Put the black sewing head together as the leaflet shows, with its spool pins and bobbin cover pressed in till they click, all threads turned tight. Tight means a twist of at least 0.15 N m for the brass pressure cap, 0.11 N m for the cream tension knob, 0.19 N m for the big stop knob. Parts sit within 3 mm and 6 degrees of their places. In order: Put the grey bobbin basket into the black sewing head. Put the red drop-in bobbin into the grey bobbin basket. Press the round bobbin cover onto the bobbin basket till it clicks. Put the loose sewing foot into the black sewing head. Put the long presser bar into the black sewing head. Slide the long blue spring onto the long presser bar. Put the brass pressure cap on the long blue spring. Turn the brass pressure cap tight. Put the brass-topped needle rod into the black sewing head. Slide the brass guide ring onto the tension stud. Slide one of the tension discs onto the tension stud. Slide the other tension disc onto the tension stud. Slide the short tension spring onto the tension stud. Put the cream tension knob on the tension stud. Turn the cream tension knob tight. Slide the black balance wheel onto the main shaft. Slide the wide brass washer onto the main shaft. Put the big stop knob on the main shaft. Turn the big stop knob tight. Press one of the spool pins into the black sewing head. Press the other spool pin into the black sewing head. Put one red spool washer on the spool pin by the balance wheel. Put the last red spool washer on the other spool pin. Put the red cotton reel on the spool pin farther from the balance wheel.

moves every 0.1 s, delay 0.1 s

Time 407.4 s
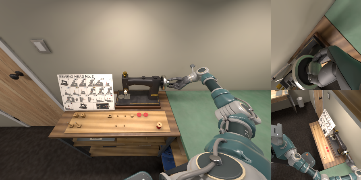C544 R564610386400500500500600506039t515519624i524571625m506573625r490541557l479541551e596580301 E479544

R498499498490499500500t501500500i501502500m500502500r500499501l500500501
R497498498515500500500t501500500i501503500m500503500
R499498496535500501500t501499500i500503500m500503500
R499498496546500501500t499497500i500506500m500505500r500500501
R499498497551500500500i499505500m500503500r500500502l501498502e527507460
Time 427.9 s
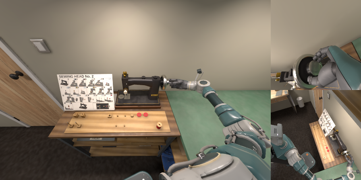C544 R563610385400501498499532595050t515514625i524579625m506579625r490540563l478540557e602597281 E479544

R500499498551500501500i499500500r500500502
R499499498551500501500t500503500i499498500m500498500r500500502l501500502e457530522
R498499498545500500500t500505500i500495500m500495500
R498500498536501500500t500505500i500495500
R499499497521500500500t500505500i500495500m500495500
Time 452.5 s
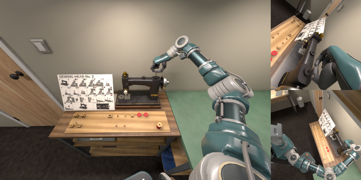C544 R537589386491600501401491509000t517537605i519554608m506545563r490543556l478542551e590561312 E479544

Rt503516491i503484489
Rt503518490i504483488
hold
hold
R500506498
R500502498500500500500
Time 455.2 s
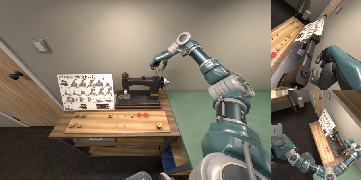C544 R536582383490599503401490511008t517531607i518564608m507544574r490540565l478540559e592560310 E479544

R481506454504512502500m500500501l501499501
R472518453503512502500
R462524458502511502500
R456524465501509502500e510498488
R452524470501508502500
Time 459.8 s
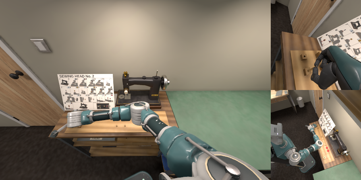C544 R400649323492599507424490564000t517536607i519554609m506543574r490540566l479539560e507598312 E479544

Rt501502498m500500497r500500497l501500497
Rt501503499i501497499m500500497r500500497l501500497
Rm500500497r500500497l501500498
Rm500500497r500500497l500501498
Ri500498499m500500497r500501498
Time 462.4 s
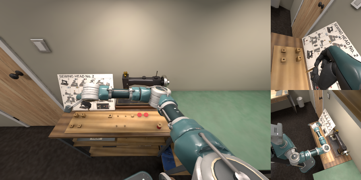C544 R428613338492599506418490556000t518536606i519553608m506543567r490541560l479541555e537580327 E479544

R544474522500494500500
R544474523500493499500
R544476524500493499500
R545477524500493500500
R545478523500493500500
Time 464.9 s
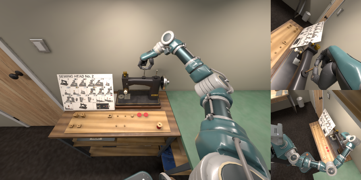C544 R515583386490600500401490508000t518536606i519553608m506543567r490541560l479541555e580563319 E479544

R498502499
R498502499
R498503499
R499504499
R499504499
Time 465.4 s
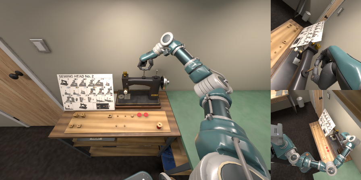C544 R515584386490600500401490508000t518536606i519553608m506543567r490541560l479541555e579563319 E479544

R499504499
hold
hold
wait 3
R499499497
hold
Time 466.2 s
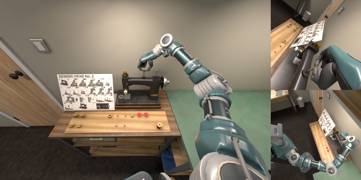C544 R515586386490600500401490508000t518536606i519553608m506543567r490541560l479541555e579564319 E479544

hold
hold
R500501499t501507497i501494496
R500502499t502513493i502488492l500500499
R500503499t503518489i504484488m500501498r499501498l500500498
R500503498
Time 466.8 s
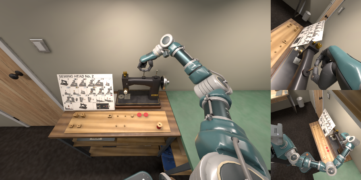C544 R515586386490600500401490508000t518537606i520553608m506544567r490541560l479541554e580564318 E479544

R500504498t502514492i502487491m500500497r500501497l500501498
R499506498t502510495i502491494m500500497l500501498
R499509498i502491495r500501498
R499512498t502511495i502489494m500501498
R499513497t503513494i503488493
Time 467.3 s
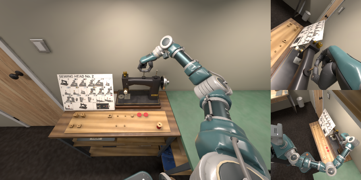C544 R515588386490599501401490508000t518537605i519553608m506544563r490542556l478542551e580565318 E479544

R499514497t503515493i503486491
Rt503516491i504485490
Rt503518490i504483489
R499509498
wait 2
R499506498
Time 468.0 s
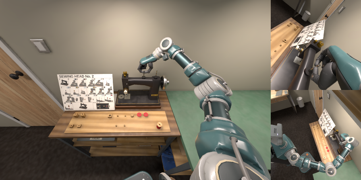C544 R515590386490599501401490508000t518537605i519553608m506545562r490543556l478542551e580566318 E479544

R499502498
R499498498500500500500
R499495498
hold
Rt503517490i504485488
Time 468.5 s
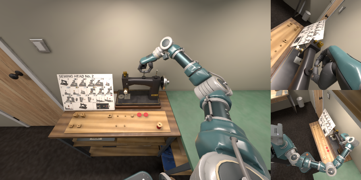C544 R515589386490599500401490508000t518537607i519553609m506545562r490543556l478542551e580566318 E479544

R499496498t503519488i504483486
hold
Rt502514491i503487490
Rt501505497i501495497
Rt500499500i500501500
Rt500498500
Rt500498500i500502500
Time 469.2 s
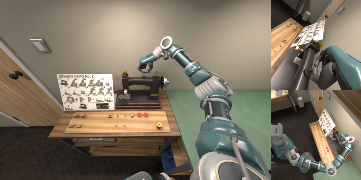C544 R515588386489599501401489508000t518535607i519554609m506545562r490543556l478542551e580566318 E479544

Rt500498500i500503500
Rt500495500i499507500m500499502r500499501l500499501
Rt500494500i499508499m500499506r500499504l500500503
Rt500498499i499505499l500499503
Rt499501499m500500506r500499507l501497504
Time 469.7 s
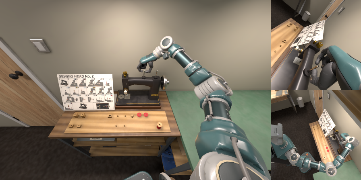C544 R515588386490599500401490508008t518530607i518562608m506544567r490542559l478541554e580565318 E479544

R500498498m500500506l501498504
R500490498m500500505r500499505l500500502
R499480498m500500502r500500502l500500502
R499475498m500500502r500500501
R499476499l501500502
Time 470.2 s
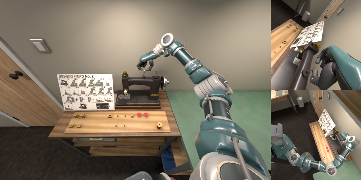C544 R515582386490599500401490508006t517532606i518562608m506544573r490540566l478539558e579563319 E479544

R500485498
R499493498
hold
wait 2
Rt501497505i499504506m500500504
Rt501486514i498517515m499504521
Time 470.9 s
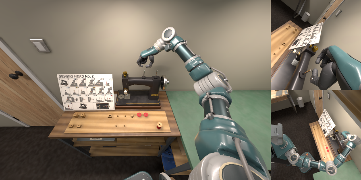C544 R515578386490599500401490508007t517532606i518563608m506544574r490540566l479539559e578562319 E479544

Rt502469518i502532516m497526543
Rt499466511i506534508m499554543
Rt498473503i505523501m500552526
Rt497486499i505510499m503536507
Rt498493498i503504499m502516500
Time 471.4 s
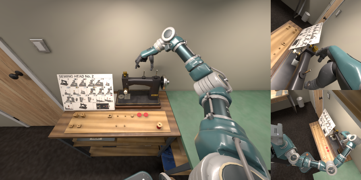C544 R515578386490599500401490508093t517492624i521604625m505596626r490540566l479539559e578562319 E479544

hold
R499500497t499503501i500498501m500497500
R497505488502503500500t499509502i500494501m500490500
R495512477503506500500t500514501i500489500m500488500
R493522465504509500500t500513500i500489500m500489500
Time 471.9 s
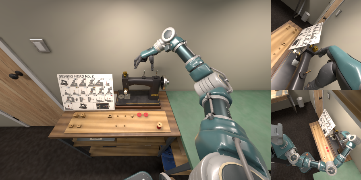C544 R514580383490599502401490511090t515495625i524599626m506599625r490540566l479539559e584564316 E479544

R490530457503512500500t500509500i500490500m500488500e539508469
R489537455503515500500t500510500i500489500m500488500
R490540457502517500500t500511500i500489500m500489500
R491543461500518500500t500504500i500496500m500495500
R491545465499519499500t500503500i500496500m500497500
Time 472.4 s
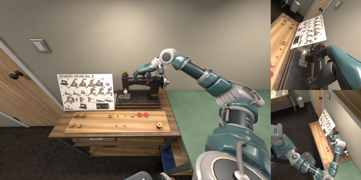C544 R510597364492599510407489534054t515512625i524581626m506581626r490540566l479539559e600566301 E479544

R493546470498519499500i500498500
R494547474497519499500t501512498i500493499m500493498r500500498l500500499
R496547479496519499500t500502500i500499500m500499500r500500501l500500501
R497546482496520499500r500500501l500500501
R498546486495520499500r500500501
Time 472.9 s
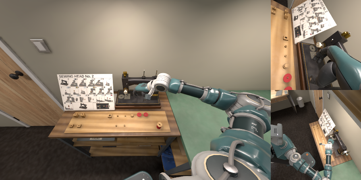C544 R508621350498600507423494564044t515518624i524577625m506577625r490540566l479539559e602571298 E479544

R498547487495519499500
R499549489495518498500
R499549490496516498500
R499542493498511499500e492518501
R499532495499506500500
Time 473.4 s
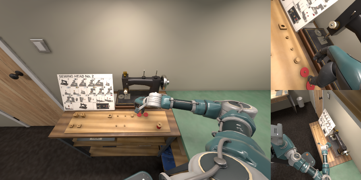C544 R507645344501600499447501585048t515515625i524578626m506578626r490540566l479539560e598583298 E479544

R500518498500503500500
hold
hold
hold
hold
hold
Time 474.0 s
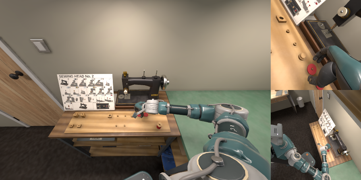C544 R507652344501600499450501587048t515515625i524578626m506578626r490540566l479539560e597585298 E479544

hold
R500499500
hold
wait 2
R499505499t500501500i500498500m500499500
R500510499
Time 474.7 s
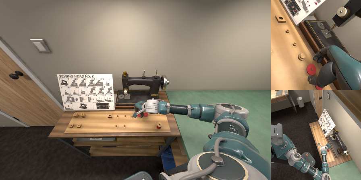C544 R508652344501600499450501587048t515516625i524578626m506578626r490540566l479539560e597585298 E479544

R500511499
R500508499t500503500i500497500m500497500
R499505499t500505500i500494500m500495500
R499503499t500505500i500494500m500495500
R499501499t500505500i500494500m500495500
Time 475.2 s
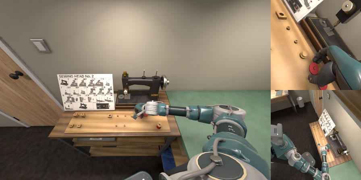C544 R508656344501600499450501586037t515520625i524571626m506573625r490540566l479539560e596587298 E479544

Rt500505500i500494500m500495500
Rt500505500i500494500m500495500
Rt500505500i500494500m500495500
Rt500503499i500498499m500499499
Rt500508498i499497499m500497499r500500498l500500498
Rt500509498r500500497l501500497
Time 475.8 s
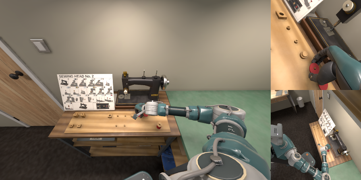C544 R508657344501600499450501586029t515523625i524566626m506568626r490540566l479539560e596587298 E479544

Ri499495499m500496499r500500497
Rr500500497l501500497
R500496499m500495498r500500497
R500493499
R500491499r500500497l500500498
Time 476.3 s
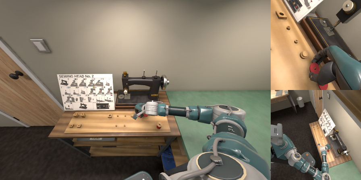C544 R508656344501600499450501586027t515524625i524566626m506568625r490540561l479539555e596586298 E479544

R500490499
R500483500
R500474502500499501500t501508498i500496499m500496499r500501498l500501499
R503462506502496504500
R506455511503493507500
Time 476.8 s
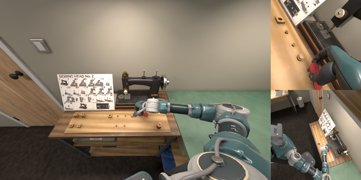C544 R508647345500600499449501586027t515524624i524565626m506568625r490541558l479540553e599581298 E479544

R509449515504492508500r499502499l500501499
R510447518504491509500
R512447519504490508500
R513448521504490506500
R515449523503490504500
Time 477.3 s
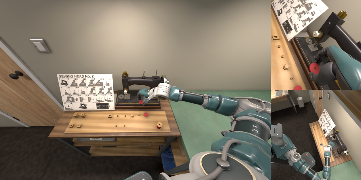C544 R513621355486599505437487577027t515524624i524565626m506568625r490543557l478541552e607567292 E479544

R516450524502489502500
R518451524501489500500
R518451524500489498500
R519453525500489496500e489496516
R520454526500488494500e485495521
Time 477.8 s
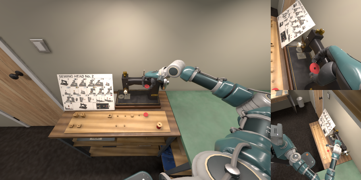C544 R522596368484599504424485563027t515524624i524565626m506568625r490543557l478541552e605563295 E479544

R522455527499488493500
R523457527499488491500
R523463527499489490500
R522473525499489490500
R515495516499493493500
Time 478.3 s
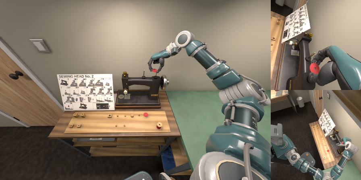C544 R534575382497600500411497546027t515524624i524565626m506568625r490543557l478541552e593559309 E479544

R507514506
R502516499
R500506498
R498500499500500500500
R498500499
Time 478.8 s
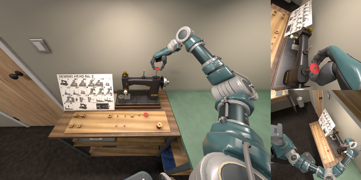C544 R537579385501600499409501542027t515524624i524565626m506568625r490543557l478541552e592560310 E479544

hold
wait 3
R499499498
hold
hold
R500504497501500501500
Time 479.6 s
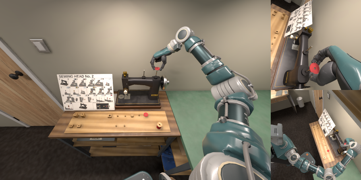C544 R537579385501600498409502542027t515524624i524565626m506568625r490543557l478541552e592560310 E479544

R499508497
R500509497
R499509498500500501500
R499515499
R499521499
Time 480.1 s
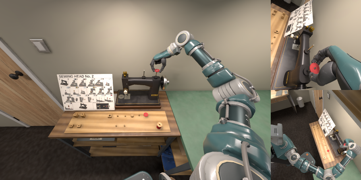C544 R537584385499600499409500542027t515524624i524565626m506568625r490543557l478541552e594562308 E479544

R499524498
R499523498
R500517498
R500510499t501506499m500497499
R499505499t500502500i500499500m500499500
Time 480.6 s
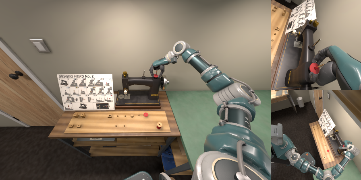C544 R537594385499600499409500542027t515524624i524565626m506568625r490543557l478541552e595566307 E479544

R499503498t500499500i500501500m500501500
Rt500499500i500502500
Rt500498500i500502500m500502500
Rt500498500i500502500m500503500
Rt500495500i500507500m500505500r500499501l500500501
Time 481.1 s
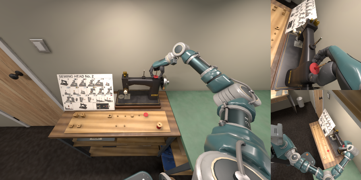C544 R537595385499600499409500542033t515522624i524568626m506571626r490543557l478541552e595566306 E479544

R499499499t500496500i500508500m500505500r500498503l501498503
Rr500498504
Rr500499506l501498503
Rl501499503
Rr500500504l500500502
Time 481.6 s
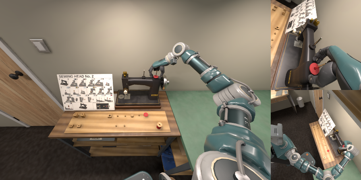C544 R537595385499600499409500542043t515518624i524576626m506576626r490540563l479539556e595566307 E479544

R500498498l500500502
R500489498
R499478499r500500501l500500502e497492504
R498464499e494486508
R498458497500499500500t500499500i499501500m500502500
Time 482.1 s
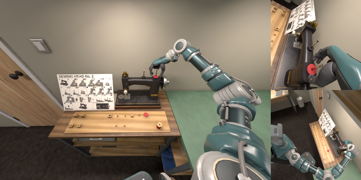C544 R537587385499600499409500542043t515518624i524576626m506576626r490540566l478539559e594563308 E479544

R494471486500494501500t500497500i499503500m500503500
R489495473501489501500
R486517463501485502500
R485528460501483503500
R485535461501483503500
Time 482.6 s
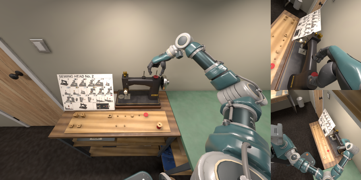C544 R532586372497600500403497524048t515515624i523579626m506578626r490540566l478539560e598563304 E479544

R485538463501483502500
R486541466501482501500
R487543468501482500500
R488545471500482500500
R489546474500482499500
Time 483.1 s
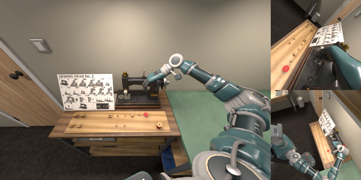C544 R525607356495600500400495492049t515515624i523579626m506578626r490540566l478539560e602568298 E479544

R490548477500482499500e496511502
R492550480500482498500
R493550483500482497500
R494551486501483497500
R495550488501485497500
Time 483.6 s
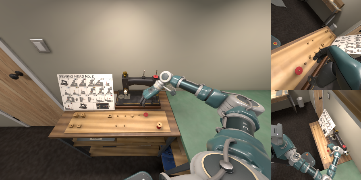C544 R522633346498600499408498461049t515515624i523579626m506578626r490540566l478539560e598576301 E479544

R496548490500488497500
R497541492500492498500
R498532495500496499500
R499517498
R499506498
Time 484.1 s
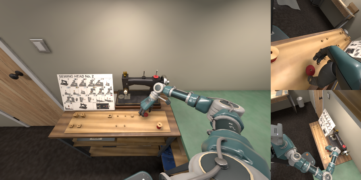C544 R521652343501600498414500450049t515515624i523579626m506579626r490540566l478539560e593584302 E479544

R500500499501500500500
hold
Rt500501500i500499500m500499500
R500503500t500502500i500498500
R500508501501499499500
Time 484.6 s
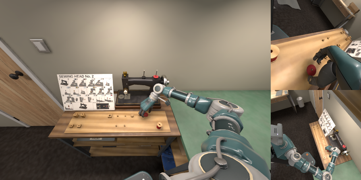C544 R521653343501600499414500450047t515516624i523578626m506578626r490540566l478539560e593584302 E479544

R500510500
R499508499t500502500i500496500m500497500
R500505499t500505500i500494500m500494500
R500503499i500494500m500494500
Rt500504500i500493500m500494500
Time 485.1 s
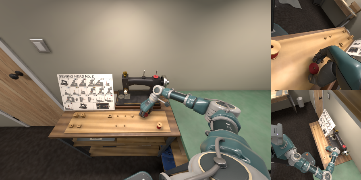C544 R521657344502600500414501449036t515521624i523571626m506572626r490540566l478539560e592586302 E479544

R499500499t500504500i500493500m500494500
Rt500504500i500493500m500494500
Rt500505500i500498499m500497499
Rt500503499i500497499
Rt500507498i499495498m500496498r500500497l501501498
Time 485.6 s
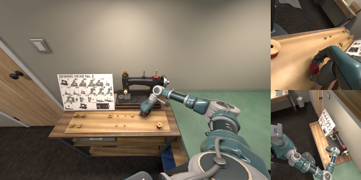C544 R521657344502600500414501449029t516523625i524566626m506568626r490540566l478539560e592586302 E479544

hold
Rt500507499i499494499m500495499r500500497l501501497
Rr500500497
R499496499r500500497l500500498
R499492499r500500497l500500498
